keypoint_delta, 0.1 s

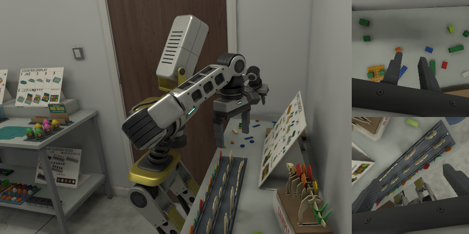R 134 353 760, 0 100 0, -74 0 -68, 110. L 428 517 1540, 28 88 37, 80 -1 -60, 30. Base. Camera 651, -3 34 94, 100 10 0

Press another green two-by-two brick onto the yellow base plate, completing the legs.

R500500500 L500500500 B500500500
